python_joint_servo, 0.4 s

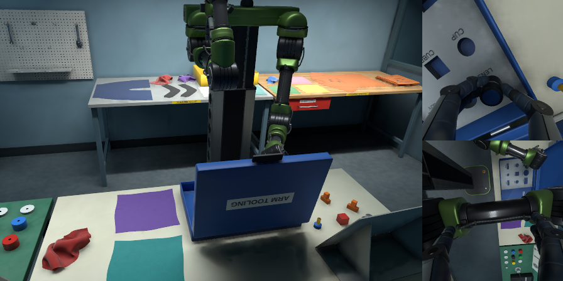R joints -1 80 128 -1 112 1, 264 -216 668, 0 0 -100, 100 0 0, 126, tips 0 -75 146, 12 74 147, -12 74 147. L joints -27 23 74 -39 -89 -103, 595 38 51, 0 0 -100, 61 80 0, 23, tips 0 22 144, 12 -14 146, -12 -23 146. Torso joints 658. Base. Camera 1546 -503 864, -87 21 -44, 21 98 3
right.servo_j([-0.022, 1.395, 2.233, -0.014, 1.960, 0.012])
right.gripper.move(0.126)
right.move_thumb(0.000, -0.075, 0.146)
right.move_index(0.012, 0.074, 0.147)
right.move_middle(-0.012, 0.074, 0.147)
left.servo_j([-0.470, 0.403, 1.297, -0.685, -1.554, -1.792])
left.gripper.move(0.023)
left.move_thumb(0.000, 0.022, 0.144)
left.move_index(0.012, -0.014, 0.146)
left.move_middle(-0.012, -0.023, 0.146)
torso.move(0.658)
base.move(0.000, 0.000, 0.000)

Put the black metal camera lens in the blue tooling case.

left.servo_j([-0.470, 0.403, 1.264, -0.686, -1.528, -1.771])
left.gripper.move(0.008)
left.move_thumb(0.000, 0.003, 0.137)
left.move_index(0.012, -0.001, 0.141)
left.move_middle(-0.012, -0.004, 0.139)
